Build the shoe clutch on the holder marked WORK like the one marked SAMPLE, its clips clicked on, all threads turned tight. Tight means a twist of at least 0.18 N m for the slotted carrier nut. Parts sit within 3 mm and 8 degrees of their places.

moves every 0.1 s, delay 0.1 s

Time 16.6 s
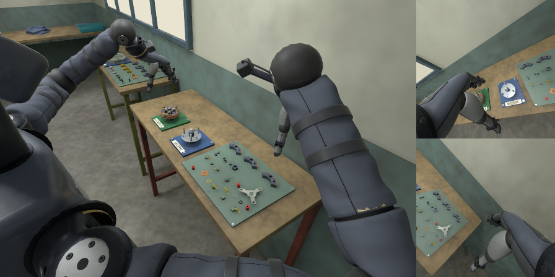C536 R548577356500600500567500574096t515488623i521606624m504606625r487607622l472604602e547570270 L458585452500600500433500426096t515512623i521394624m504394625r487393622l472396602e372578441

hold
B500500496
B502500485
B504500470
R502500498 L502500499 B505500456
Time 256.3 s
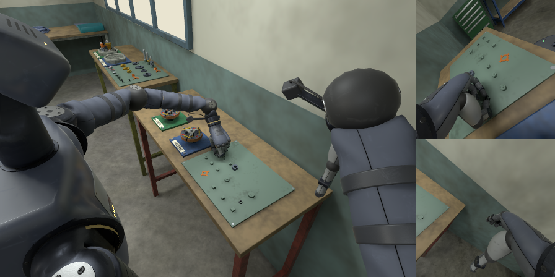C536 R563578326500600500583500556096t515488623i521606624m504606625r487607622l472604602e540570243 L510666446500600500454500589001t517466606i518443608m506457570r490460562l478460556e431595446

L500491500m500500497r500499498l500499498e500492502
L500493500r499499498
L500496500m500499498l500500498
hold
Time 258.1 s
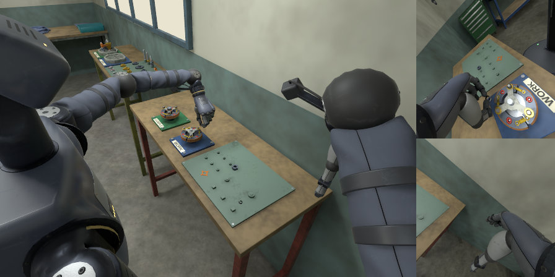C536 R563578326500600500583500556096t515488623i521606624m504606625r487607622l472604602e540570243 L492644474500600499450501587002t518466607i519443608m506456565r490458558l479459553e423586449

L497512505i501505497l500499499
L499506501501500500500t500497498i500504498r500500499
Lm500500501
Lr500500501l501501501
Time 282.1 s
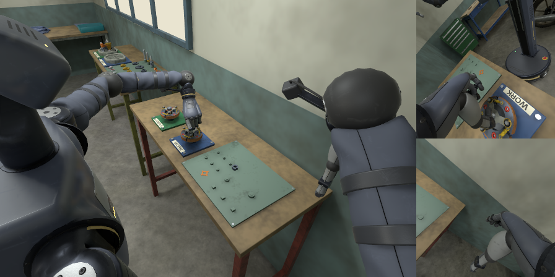C536 R563578326500600500583500556096t515488623i521606624m504606625r487607622l472604602e540570243 L481644456500600501471499596027t516482607i516424608m506456574r490460564l479460559e406586452

L523515448499484499500m500500501r500500502e495503500
L522519449499485499500e501502500
L520520452500487499500
L517520458500489499500
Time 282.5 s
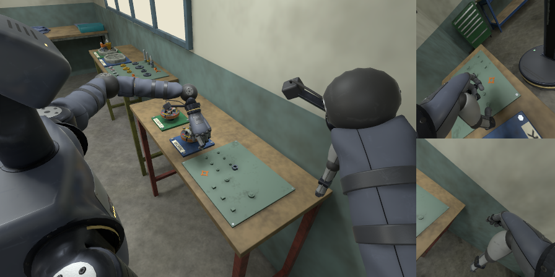C536 R563578326500600500583500556096t515488623i521606624m504606625r487607622l472604602e540571243 L491651434499600500451499587027t516482607i516424608m506456574r490460566l479460559e406587452

L514519465499491499500
L510518475499495500500l500501500
L506516485500498500500
L503510494
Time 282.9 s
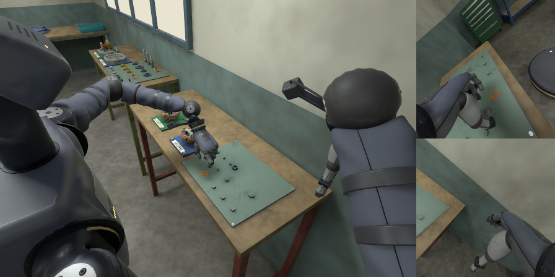C536 R563578326500600500583500556096t515488623i521606624m504606625r487607622l472604602e540571243 L497658421499600500442500581027t516482607i516424608m506456574r490460566l478461559e410591451

L501505498
hold
hold
hold
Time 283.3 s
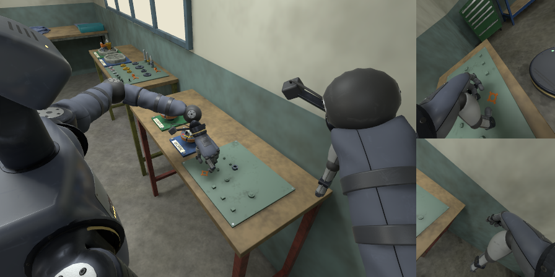C536 R563578326500600500583500556096t515488623i521606624m504606625r487607622l472604602e540571243 L497661420500600500441500581027t516482607i516424608m506456574r490460566l478461559e411591451

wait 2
L500506497
L500511494
L500512493500499500500
L500510495
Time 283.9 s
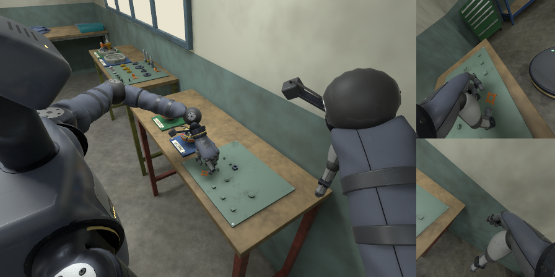C536 R563578326500600500583500556096t515488623i521606624m504606625r487607622l472604602e540571243 L497664418500600500441500581027t516482607i516424608m506456574r490460566l478461559e411593451

L500509498
L500508500
L500506500
L500504500
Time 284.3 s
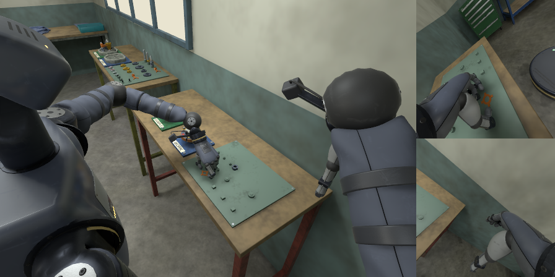C536 R563578326500600500583500556096t515488623i521606624m504606625r487607622l472604602e540571243 L497667417500600500441500580027t516482607i516424608m506456574r490460566l478461559e412594450

L500503500
hold
Lt501495500i500504501
hold
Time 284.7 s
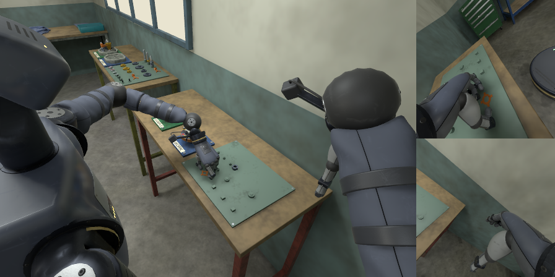C536 R562578326500600500583500556096t515488623i521606624m504606625r487607622l472604602e540571243 L497668417500600500441500580027t516482607i517425607m506456574r490460566l478461559e412595450

Li500505501
Li500505501
Lt500499500
Lt500499500i501505501
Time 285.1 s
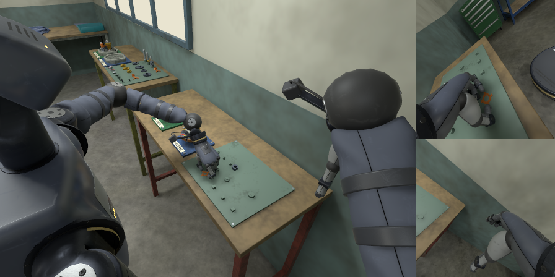C536 R563578326500600500583500556096t515488623i521606624m504606625r487607622l472604602e540571243 L498668417500600500441500580019t517477607i517430608m506456574r490460566l478461559e412595450

Lt499501500i500501500
Lt500498499i501503499m500500498r500500499l501499499
Lt500497499m500500497r500500497l501499497
L498501501t500495499i500504499
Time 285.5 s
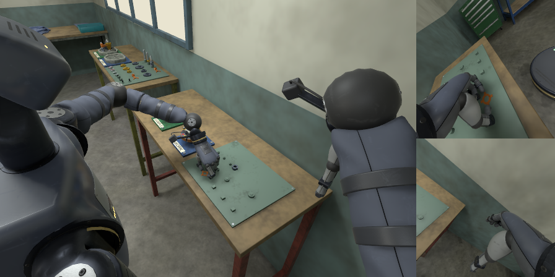C536 R563578326500600500583500556096t515488623i521606624m504606625r487607622l472604602e540571243 L498668417500600500441500580019t517478607i517431607m506456573r490460565l479461558e412595450

L498498501t500496499m500500497r500500497e501496500
L499495500m500500497r500500497l500500498e499493501
L500492500m500500497l500500498
L500491500m500500497r500500497l500500498
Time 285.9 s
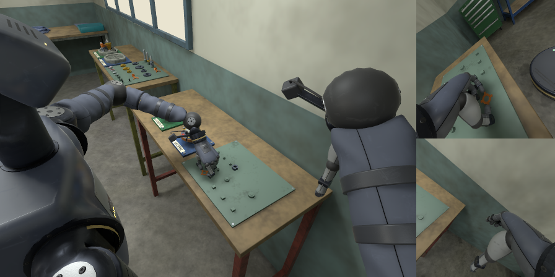C536 R563578326500600500583500556096t515488623i521606624m504606625r487607622l472604602e540571243 L497666417500600500441500580019t517477607i517430608m506456569r490460561l479460555e412593451

L500490500m500500497r500500497l500499498
L500493500
L500496500m500500497r500499498l500499498
hold
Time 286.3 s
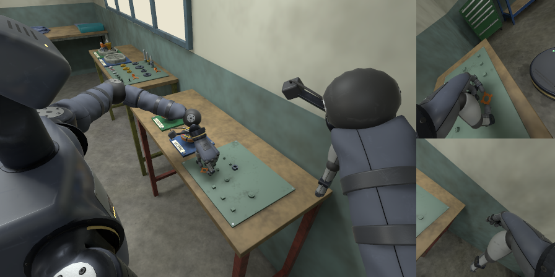C536 R563578326500600500583500556096t515488623i521606624m504606625r487607622l472604602e540570243 L497663417500600500441500580019t517477607i517430608m506456566r490460559l479459553e411592451

hold
Lr499499499
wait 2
L500492500500494500500
L500483501500486500500
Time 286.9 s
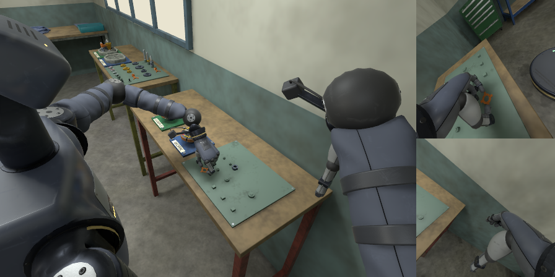C536 R563578326500600500583500556096t515488623i521606624m504606625r487607622l472604602e540571243 L497662417500600500438500578019t517477607i517430608m506456565r490458557l478459552e410591451

L498479505500477500500
L496480510500470500500
L495484515500466499500
L494489519500465500500e477486501
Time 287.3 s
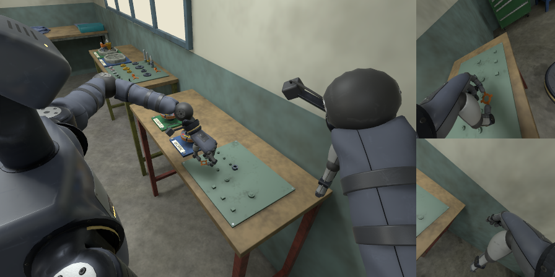C536 R563578326500600500583500556096t515488623i521606624m504606625r487607622l472604602e540571243 L496653421500600501411500546019t517477607i517430608m506456565r490458557l478459552e401585452

L494491520499464500500
L494492520499463500500
L494493519500463500500
L494494519500464500500
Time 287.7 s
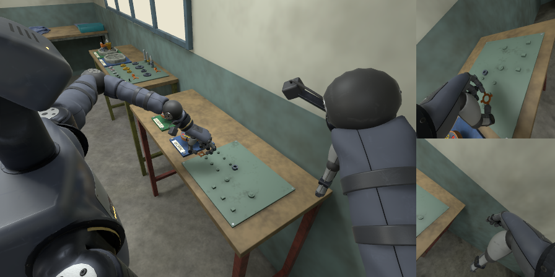C536 R563578326500600500583500556096t515488623i521606624m504606625r487607622l472604602e540571243 L493650430500600500400500494019t517477607i517430608m506456565r490458557l478459552e394583452

L494494519500464500500
L494494519500463500500
L495494518500463500500e510498501
L495494518500464500500
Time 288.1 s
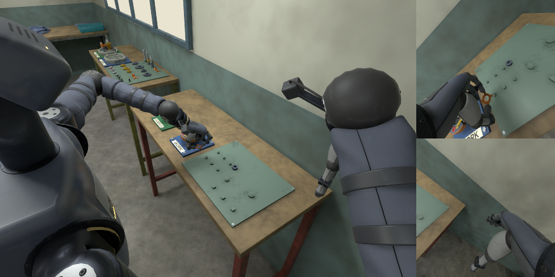C536 R563578326500600500583500556096t515488623i521606624m504606625r487607622l472604602e540571243 L490647438501600500418500442019t517477607i517430608m506456565r490458557l478459552e395583452

L495495518500464501500
L494496518500463501500
L494496518500464501500
L494497518500464501500
